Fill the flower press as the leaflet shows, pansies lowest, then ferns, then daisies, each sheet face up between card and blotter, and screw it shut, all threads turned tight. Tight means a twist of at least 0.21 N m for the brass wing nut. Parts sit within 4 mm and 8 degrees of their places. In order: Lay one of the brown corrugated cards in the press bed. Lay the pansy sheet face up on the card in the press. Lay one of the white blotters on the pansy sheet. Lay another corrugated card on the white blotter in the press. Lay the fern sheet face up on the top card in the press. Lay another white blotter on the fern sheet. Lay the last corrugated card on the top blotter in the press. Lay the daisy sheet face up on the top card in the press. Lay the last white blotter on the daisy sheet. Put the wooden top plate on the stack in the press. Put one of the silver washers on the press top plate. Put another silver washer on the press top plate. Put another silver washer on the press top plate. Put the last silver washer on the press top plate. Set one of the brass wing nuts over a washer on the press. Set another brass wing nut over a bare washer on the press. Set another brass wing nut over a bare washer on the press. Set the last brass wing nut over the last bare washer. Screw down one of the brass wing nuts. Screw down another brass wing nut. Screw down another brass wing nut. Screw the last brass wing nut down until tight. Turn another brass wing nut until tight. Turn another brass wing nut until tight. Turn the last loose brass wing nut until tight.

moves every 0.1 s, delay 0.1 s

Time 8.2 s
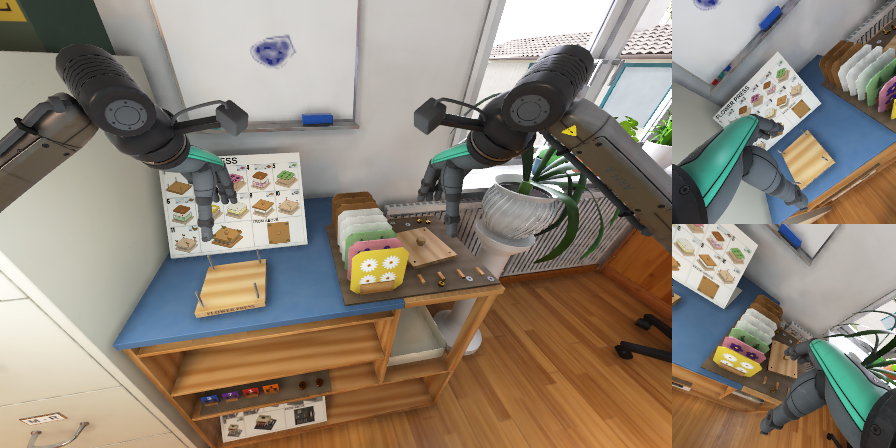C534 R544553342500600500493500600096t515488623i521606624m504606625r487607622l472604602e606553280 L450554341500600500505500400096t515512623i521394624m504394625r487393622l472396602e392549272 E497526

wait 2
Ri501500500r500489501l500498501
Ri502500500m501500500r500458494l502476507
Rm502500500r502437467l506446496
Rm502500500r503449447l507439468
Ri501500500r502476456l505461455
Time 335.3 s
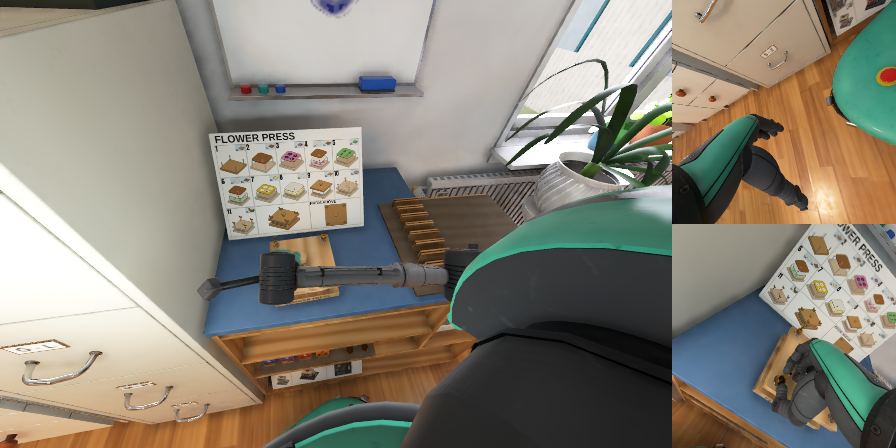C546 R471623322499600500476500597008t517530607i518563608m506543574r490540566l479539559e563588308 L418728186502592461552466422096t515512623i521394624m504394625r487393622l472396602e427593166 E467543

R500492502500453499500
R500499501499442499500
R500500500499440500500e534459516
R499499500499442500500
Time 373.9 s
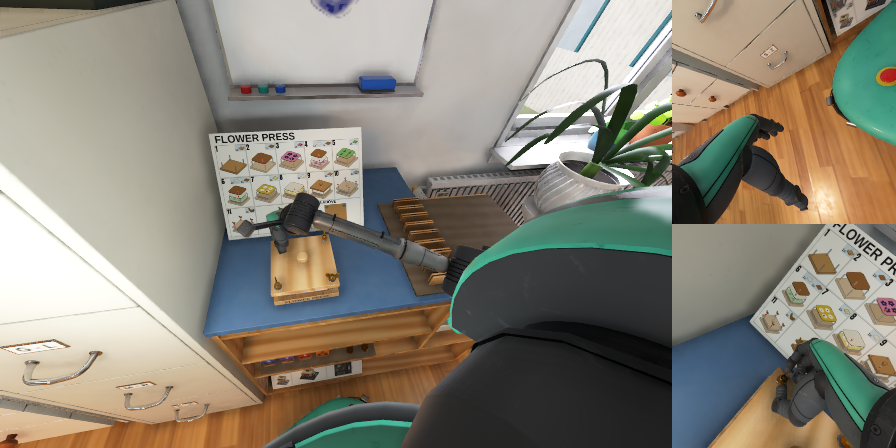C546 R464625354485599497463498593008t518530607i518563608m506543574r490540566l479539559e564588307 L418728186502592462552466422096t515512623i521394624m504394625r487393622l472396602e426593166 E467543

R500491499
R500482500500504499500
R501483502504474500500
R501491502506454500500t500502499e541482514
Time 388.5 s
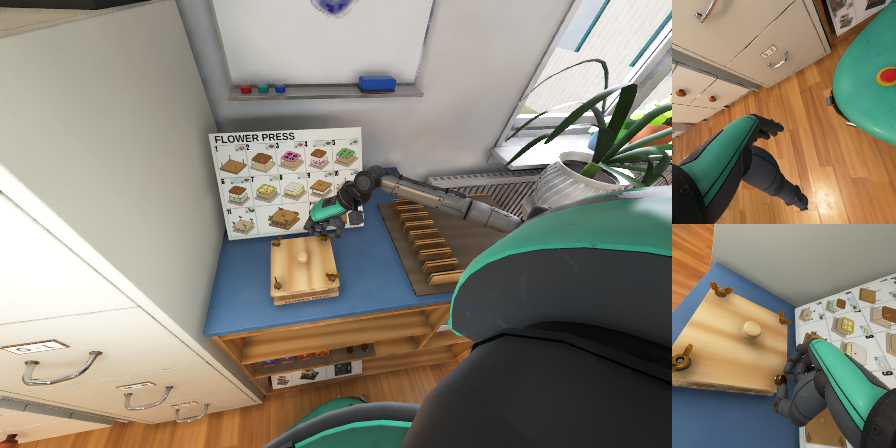C546 R495625361501600500403501526008t517531606i518563608m506543574r490540566l479539559e588569310 L418728186502592461552466422096t515512623i521394624m504394625r487393622l472396602e426593166 E467543

R501500499501558500500t502501500
R500498500502559499500
R499498499502560499500
R499499499502561499500t502501500
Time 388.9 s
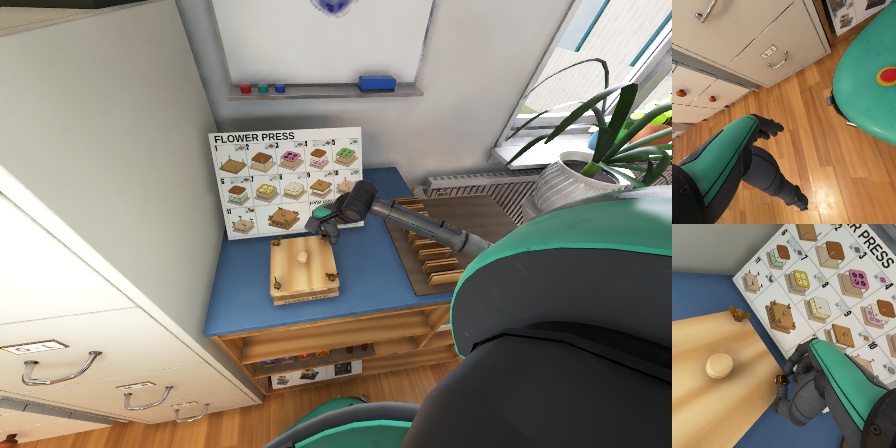C546 R496625360500600499450501587008t517531607i518563608m506543574r490540566l479539559e585582301 L418728186502592461552466422096t515512623i521394624m504394625r487393622l472396602e426593166 E467543

R499499499501561499500
R499499499501560499500
R499493499501540498500
R499484499500510498500t501502499
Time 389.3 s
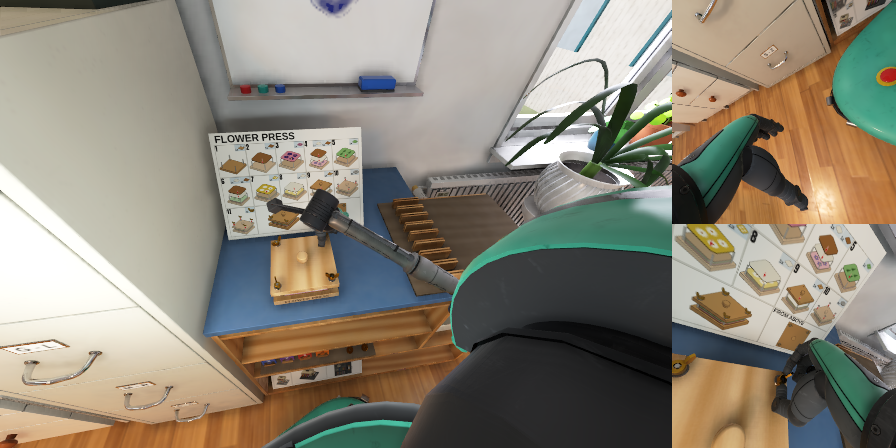C546 R496624360498600500531501595008t518530607i518563608m506543574r490540566l479539559e564595298 L418728186502592462552466422096t515512623i521394624m504394625r487393622l472396602e426593166 E467543

R500483501500479499500
R500490502500456500500e544483505
R501498501499444500500e556475504
R500499500499440500500t499499500
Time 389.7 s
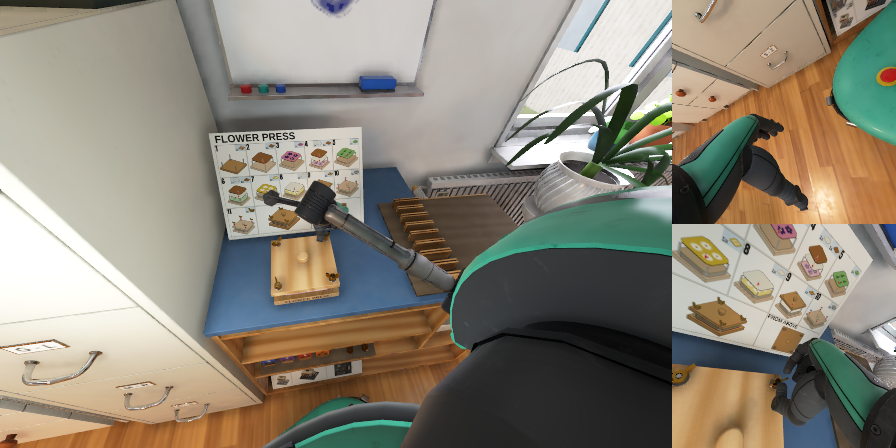C546 R496620360500600500515500599006t518532606i518563608m506543574r490540566l479539559e567593299 L418728186502592462552466422096t515512623i521394624m504394625r487393622l472396602e426593166 E467543

R499499500499440501500
R499499500499440501500
R499499501499441501500
R499499501499442502500e513465521
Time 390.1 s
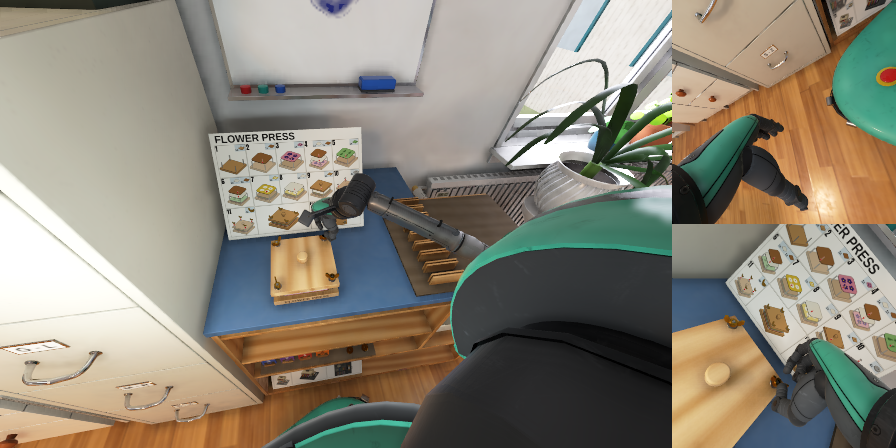C546 R495620360501600499437501578007t518531606i518563608m506543574r490540566l479539559e586580302 L418728186502592462552466422096t515512623i521394624m504394625r487393622l472396602e426593166 E467543

R499499501499442502500e501467526
R500498503499443502500e487481525
R499498502499443502500
R498499500499441501500
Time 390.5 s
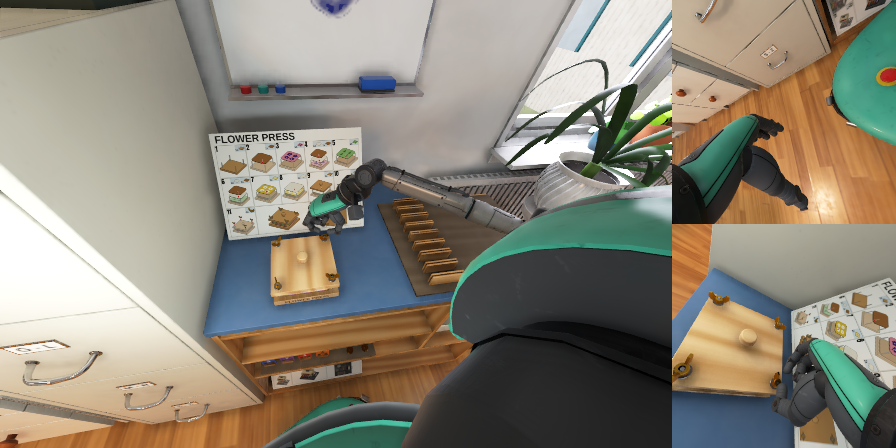C546 R495620360501600500400501509007t518531606i518563608m506543574r490540566l479539559e587569312 L418728186502592461552466422096t515512623i521394624m504394625r487393622l472396602e426593166 E467543

R498499499499440501500
R499499499498440501500
R499499499498440500500
R499499498499439500500
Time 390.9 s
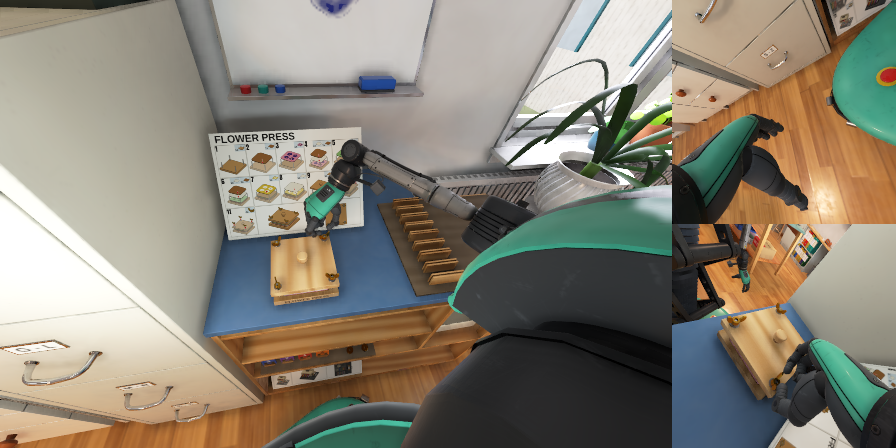C546 R495620361499600501425500433007t518531606i518563608m506543574r490540566l479539559e569571320 L418728186502592461552466422096t515512623i521394624m504394625r487393622l472396602e426593166 E467543

R499503498499453499500e459487515
R499512499500483499500
R501516501500515499500
R502511501500540499500
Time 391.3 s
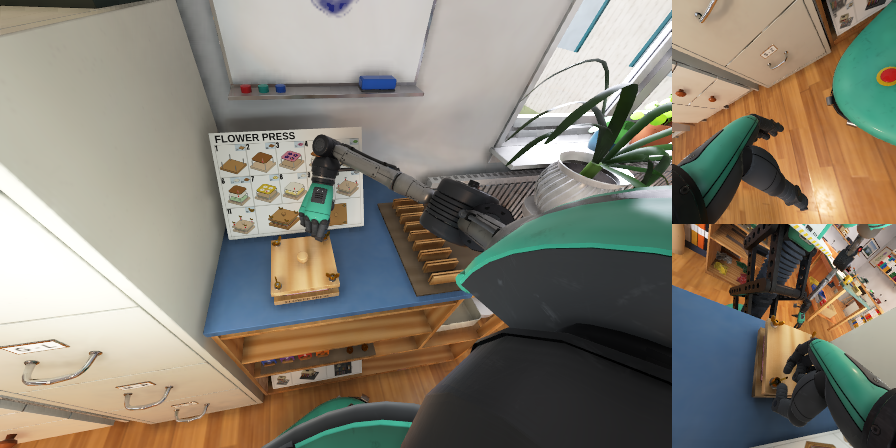C546 R494622360499600500476500403007t518531606i518563608m506543574r490540566l479539559e554568326 L418728186502592461552466422096t515512623i521394624m504394625r487393622l472396602e427593166 E467543

R502503501501554500500
R501500501501560500500
R501499500501560500500e556497477
R501499500501560500500
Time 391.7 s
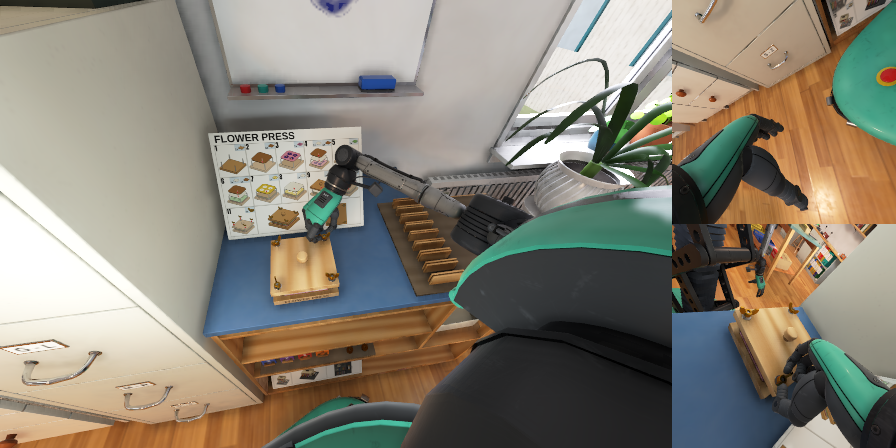C546 R494625360500600500421501439008t517531606i518563608m506543574r490540566l479539559e570572319 L418728186502592461552466422096t515512623i521394624m504394625r487393622l472396602e426593166 E467543

R501499500501558501500
R501500500501554501500
R501500499501550501500e523493487
R500499499501548501500
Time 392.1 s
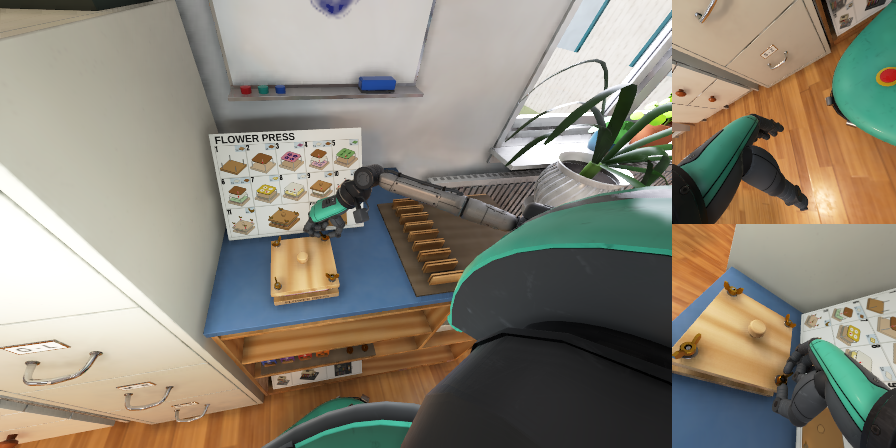C546 R495625361501600500401501514008t517531606i518563608m506543574r490540566l479539559e587568312 L418728186502592462552466422096t515512623i521394624m504394625r487393622l472396602e426593166 E467543

R500499499501547501500t502501500
R500499499501550500500
R500499499501555500500
R499499499502559500500
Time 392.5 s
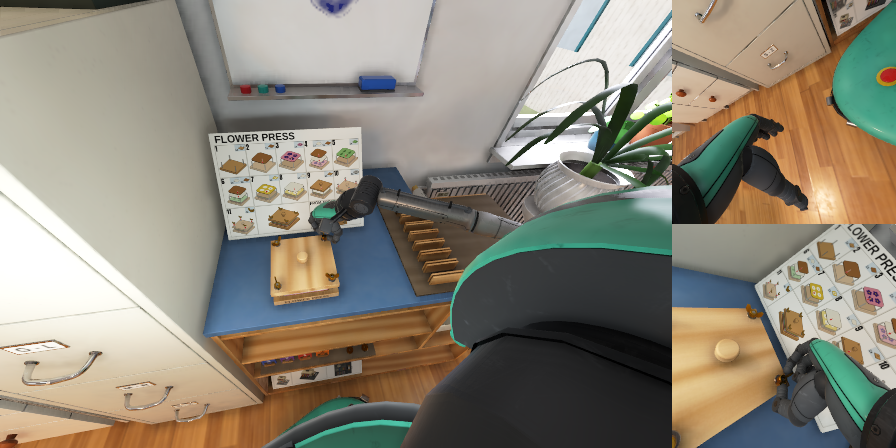C546 R496625360500600499431501573007t517531606i518563608m506543574r490540566l479539559e590570308 L418728186502592461552466422096t515512623i521394624m504394625r487393622l472396602e426593166 E467543

R499499499502560499500
R499498499501560499500
R499498499501561499500
R499494499501547499500
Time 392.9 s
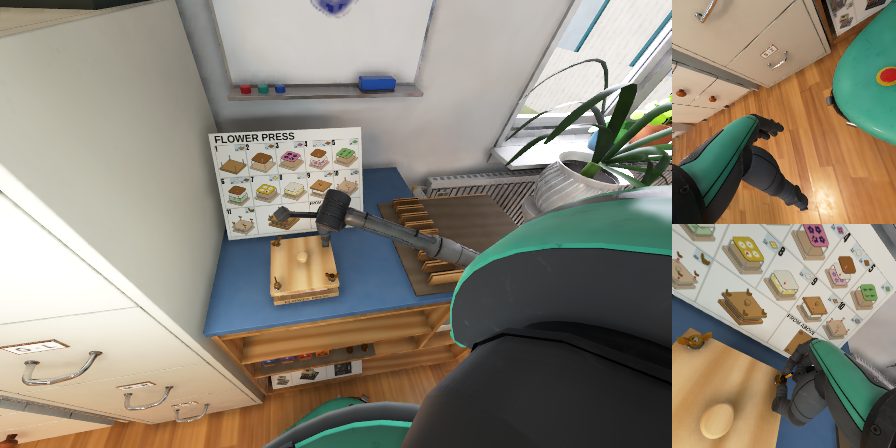C546 R496625360499600499506501600008t518531607i518563608m506543574r490540566l479539559e575586305 L418728186502592461552466422096t515512623i521394624m504394625r487393622l472396602e426593166 E467543

R498486499501517499500
R499482501500485499500
R500488502500460499500e539479506
R501496502500446499500
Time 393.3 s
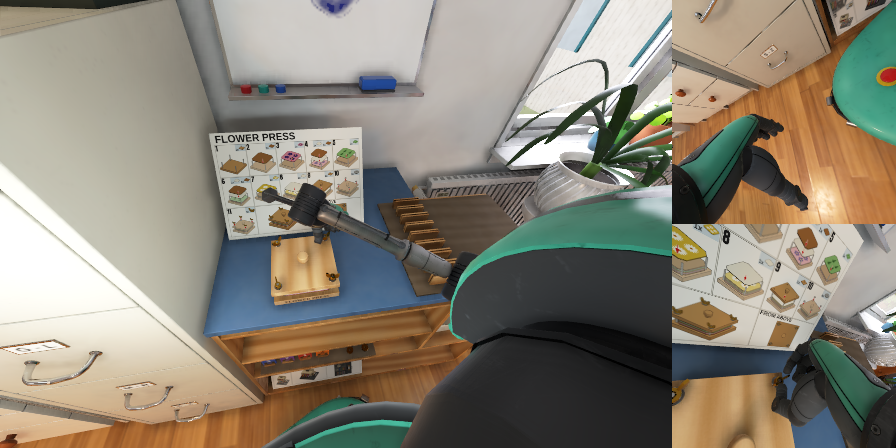C546 R496620360499600500535500594007t518531607i518563608m506543574r490540566l479539559e566590305 L418728186502592461552466422096t515512623i521394624m504394625r487393622l472396602e427593166 E467543

R501500501499441500500t499500500
R500500500499440501500
R499499500499440501500
R498499500499442501500e524459512
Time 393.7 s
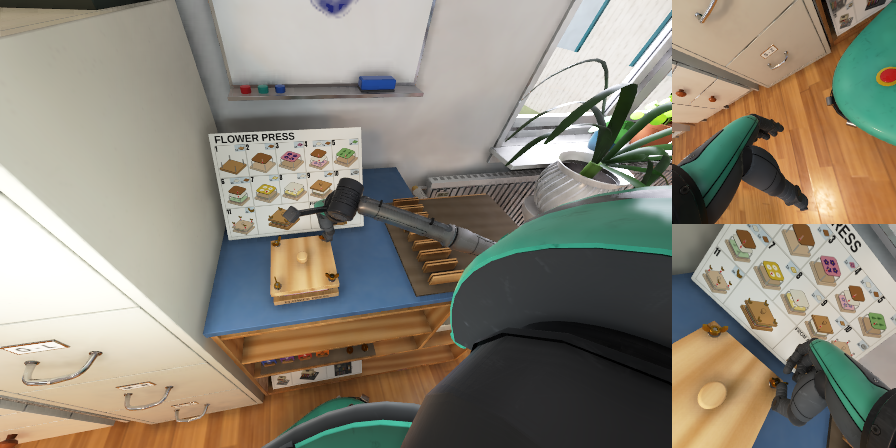C546 R495620360501600500459501591007t518532606i518563608m506543574r490540566l479539559e585577306 L418728186502592462552466422096t515512623i521394624m504394625r487393622l472396602e426593166 E467543

R499498501499446502500e512460517
R500499502499451502500e502471516
R500498503499452501500
R499499501499451501500
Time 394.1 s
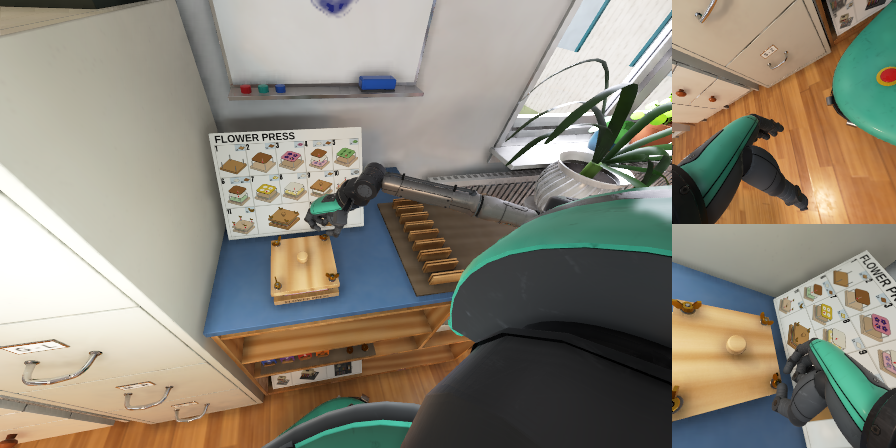C546 R495620360501600500407501537007t518531606i518563608m506543574r490540566l479539559e591562312 L418728186502592461552466422096t515512623i521394624m504394625r487393622l472396602e426593166 E467543

R498499499498448502500
R499499499498444501500
R498499499499441501500
R498499499499440500500
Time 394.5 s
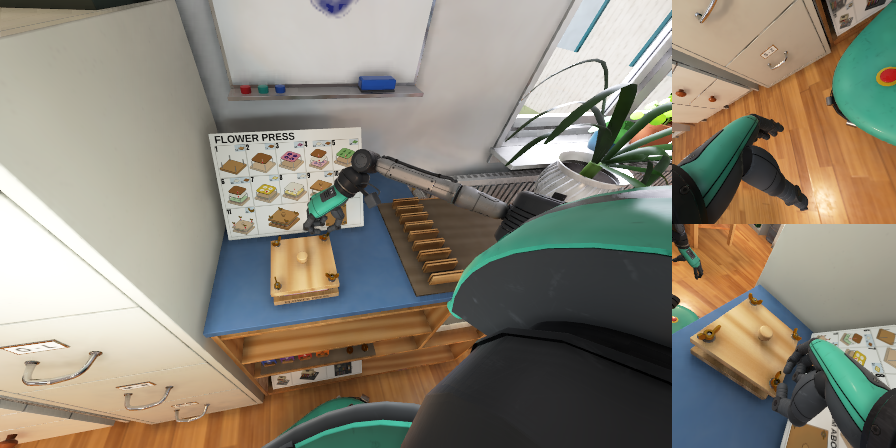C546 R495620360500600500406500467007t518531606i518563608m506543574r490540566l479539559e580567318 L418728186502592462552466422096t515512623i521394624m504394625r487393622l472396602e426593166 E467543

R498499499499440500500
R499499499499440499500
R500499499499453499500
R500498499499475499500
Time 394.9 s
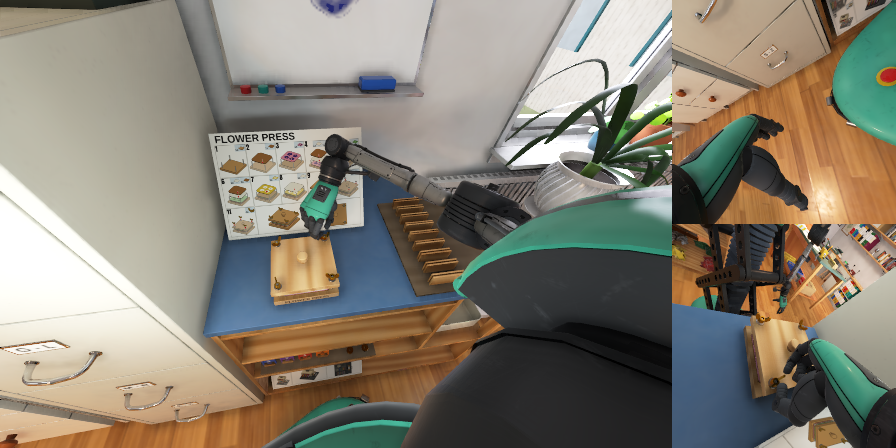C546 R494620360498600500461500408007t518531606i518563608m506543574r490540566l479539559e558568325 L418728186502592461552466422096t515512623i521394624m504394625r487393622l472396602e426593166 E467543

R501499500500492498500
hold
hold
R500509499500508500500e507501499
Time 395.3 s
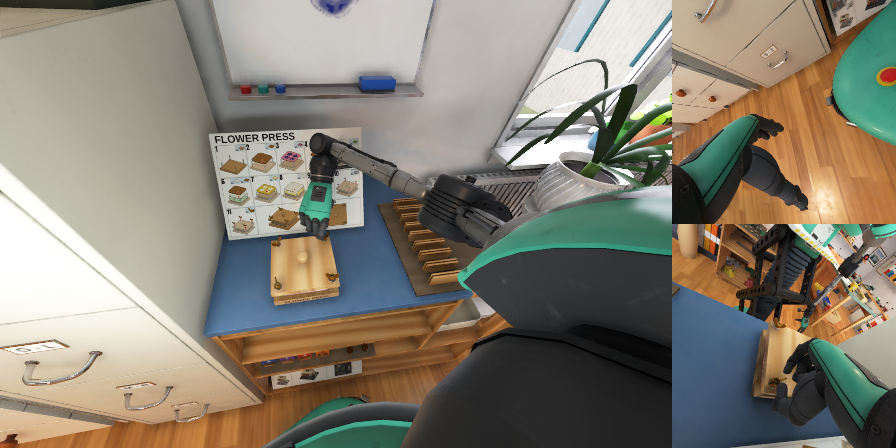C546 R494620360500600500483500401007t518531606i518563608m506543574r490540566l479539559e552566327 L418728186502592461552466422096t515512623i521394624m504394625r487393622l472396602e426593166 E467543

R500517499500519500500
R502516500501536500500
R502506501501550500500
R502500501501558500500
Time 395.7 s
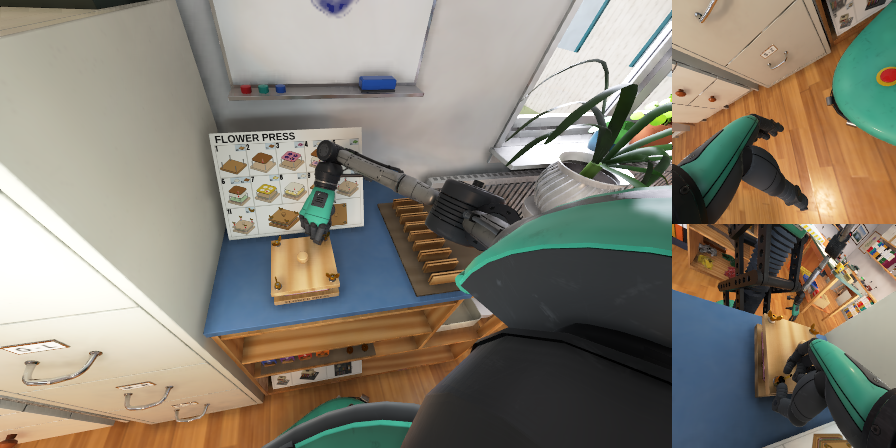C546 R494625360500600500459500409007t518531606i518563608m506543574r490540566l479539559e558568325 L418728186502592461552466422096t515512623i521394624m504394625r487393622l472396602e427593166 E467543

R502499501501560500500t501500500
R502500500501560500500e555490479
R502500500501559501500
R502500500501555501500
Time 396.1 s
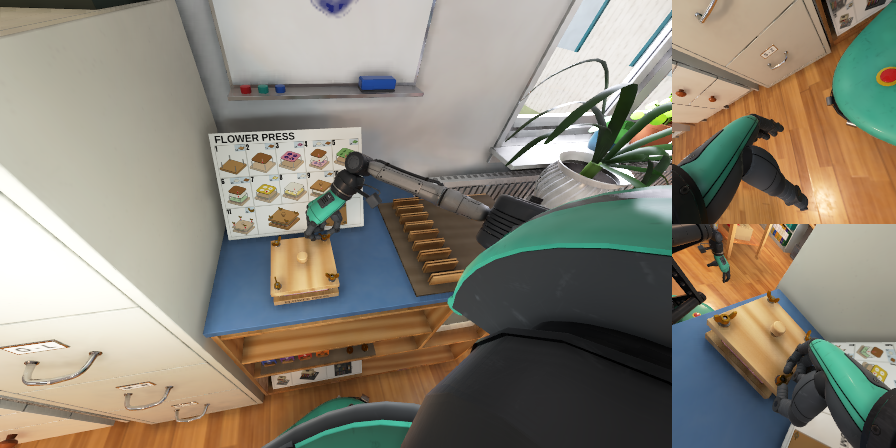C546 R495625361501600500405501468007t517531607i518563608m506543574r490540566l479539559e579568317 L418728186502592462552466422096t515512623i521394624m504394625r487393622l472396602e426593166 E467543

R501499499501551501500e527488486
R500499498501549501500e516505484
R499500498501549501500t501500500e505525479
R500500499501551500500e495535479
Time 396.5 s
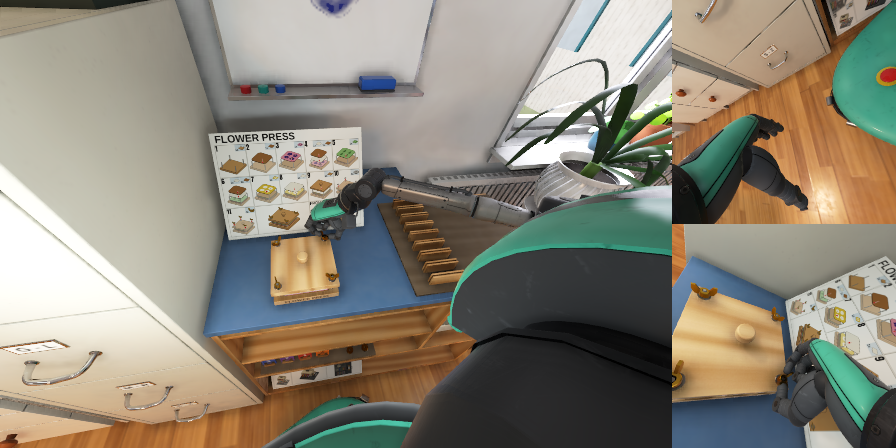C546 R495625360501600499408501540008t517531607i518563608m506543574r490540566l479539559e590565311 L418728186502592462552466422096t515512623i521394624m504394625r487393622l472396602e426593166 E467543

R501499500502555500500t502500500
R500498500502558500500
R500498500502560499500
R500499500501561499500
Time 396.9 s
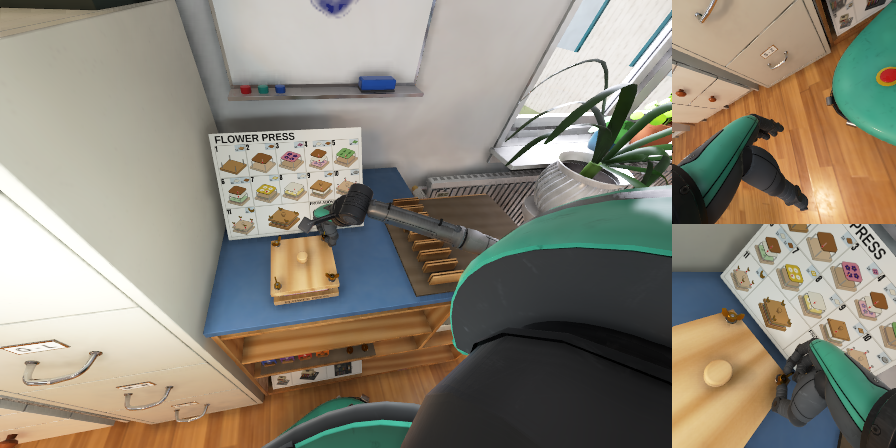C546 R496625360499600499459501591008t518531607i518563608m506543574r490540566l479539559e585579304 L418728186502592462552466422096t515512623i521394624m504394625r487393622l472396602e426593166 E467543

R500499499501561499500t501501499
R500496499501553499500
R499488499501526498500
R500482501501495499500e503494508
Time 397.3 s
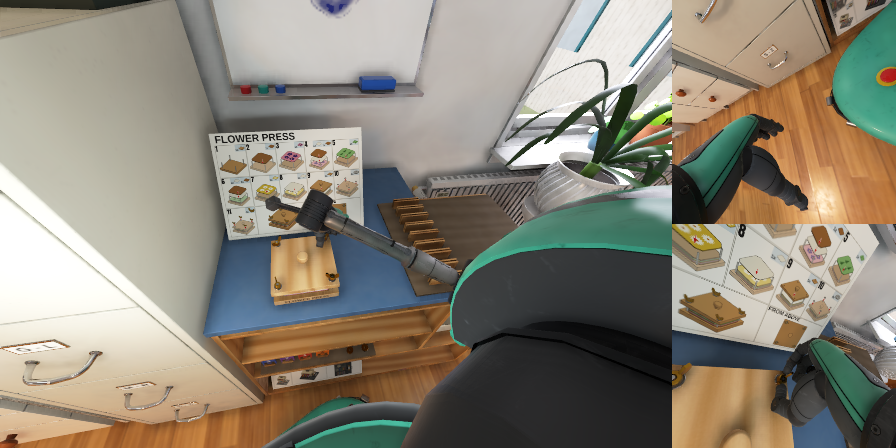C546 R496625360498600500538501593008t518530607i518563608m506543574r490540566l479539559e564593302 L418728186502592461552466422096t515512623i521394624m504394625r487393622l472396602e427593166 E467543

R501486502500467499500t500502499e534483507
R502494502499449500500t499501499e551475504
R501498501499441500500t499500500e556468502
R500500500500440500500
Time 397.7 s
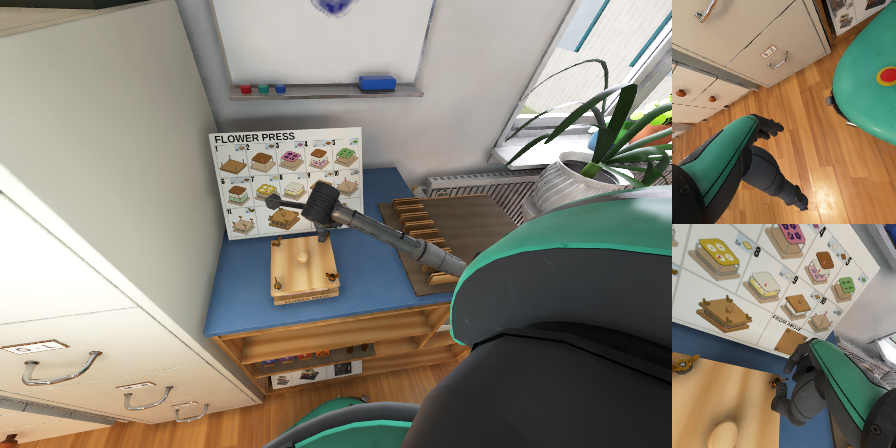C546 R496620360500600500505500600007t518532606i518563608m506543574r490540566l479539559e573588304 L418728186502592461552466422096t515512623i521394624m504394625r487393622l472396602e426593166 E467543

R499499500500440501500
R499499500499440501500
R498498501499443501500e516460517
R499498502499447502500e505464521
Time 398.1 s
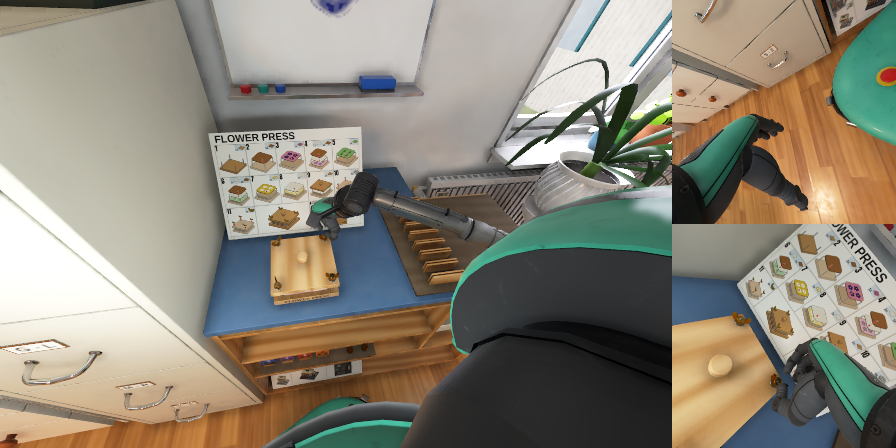C546 R496620360501600500429501571007t518531606i518563608m506543574r490540566l479539559e589573306 L418728186502592462552466422096t515512623i521394624m504394625r487393622l472396602e426593166 E467543

R500498503499449502500
R500499502499450502500
R498499500499448501500
R499499500499445501500
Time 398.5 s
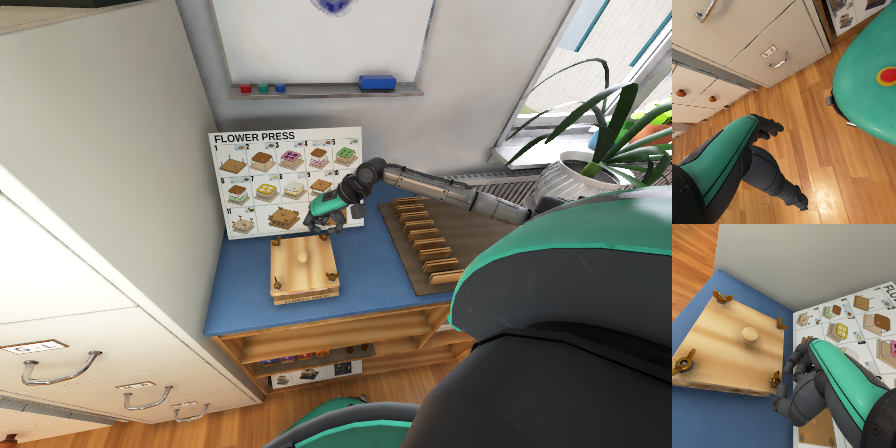C546 R495620360501600500400501506007t518531606i518563608m506543574r490540566l479539559e588565313 L418728186502592461552466422096t515512623i521394624m504394625r487393622l472396602e426593166 E467543

R498499499498441501500
R498499499498440500500e445501524
R498499499499440500500
R499498499500440500500
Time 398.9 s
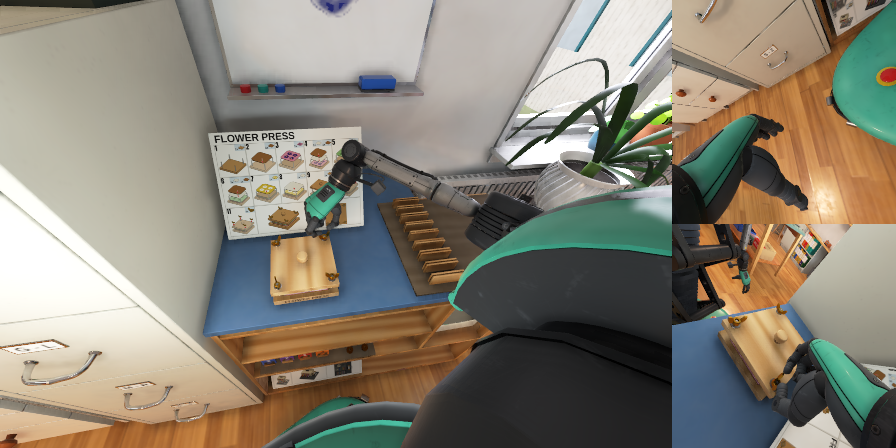C546 R495620360499600500426499433007t518531606i518563608m506543574r490540566l479539559e570569321 L418728186502592461552466422096t515512623i521394624m504394625r487393622l472396602e426593166 E467543

R500503499499454499500
R500512500499483498500
R501517500500515498500
R502511500501540499500
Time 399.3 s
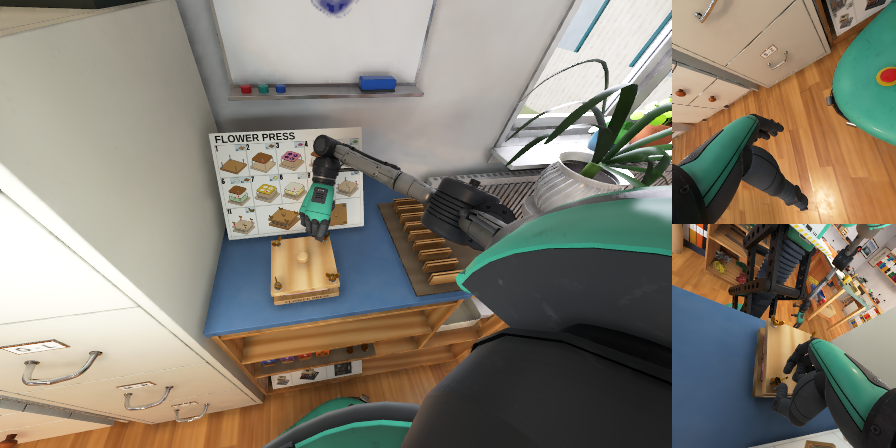C546 R495622360499600500475499403007t518531606i518563608m506543574r490540566l479539559e554568326 L418728186502592461552466422096t515512623i521394624m504394625r487393622l472396602e427593166 E467543

R502503501501554500500e551506484
R502500501501559500500
R502499500501560500500
R502499500501560500500
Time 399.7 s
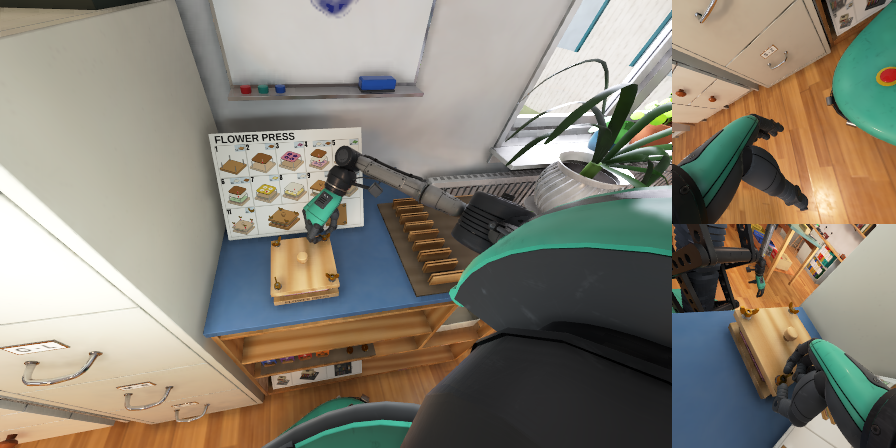C546 R495625361501600500421501438007t517531606i518563608m506543574r490540566l479539559e570570320 L418728186502592461552466422096t515512623i521394624m504394625r487393622l472396602e426593166 E467543

R501499500501558501500
R501499499501554501500t501500501e534490482
R501499499501550501500
R500500499501548501500
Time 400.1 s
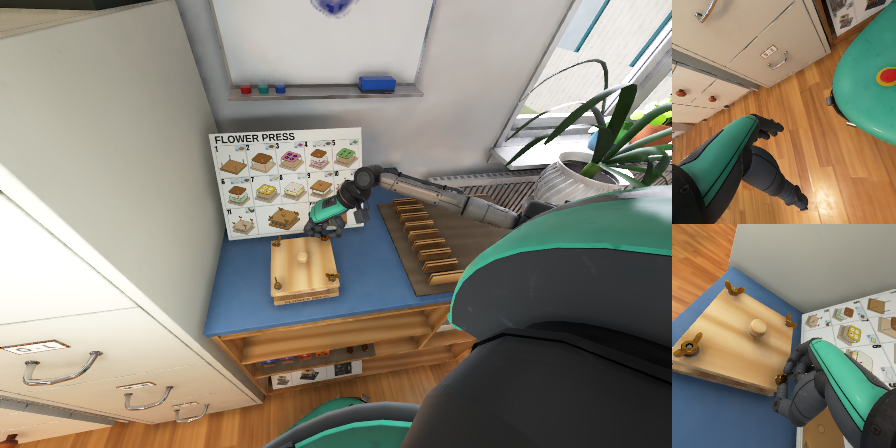C546 R495625361501600500401501514007t517531606i518563608m506543574r490540566l479539559e587567312 L418728186502592462552466422096t515512623i521394624m504394625r487393622l472396602e426593166 E467543

R500499499501548501500e505510489
R500499499501550500500t502500500
R500499500502555500500
R500498500502559500500
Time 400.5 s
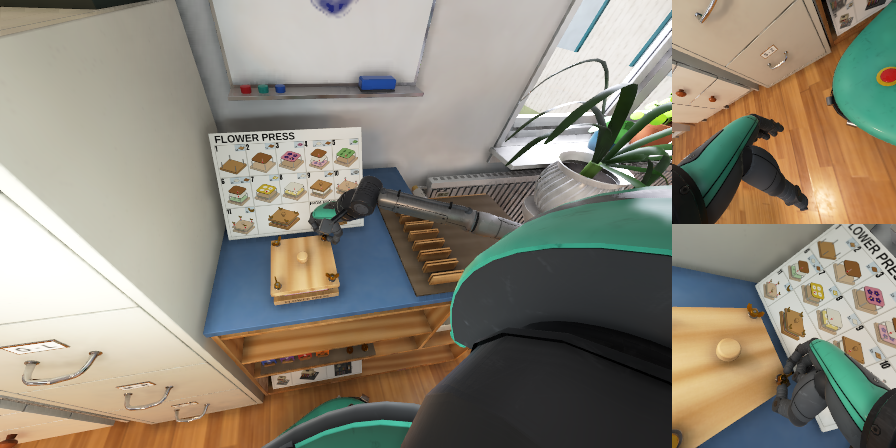C546 R496625360500600499431501572008t517531607i518563608m506543574r490540566l479539559e590570308 L418728186502592461552466422096t515512623i521394624m504394625r487393622l472396602e426593166 E467543

R500498500502561500500t501500499
R500498500501561499500
R500498499501561499500t500501499e440532499
R499494499501546499500
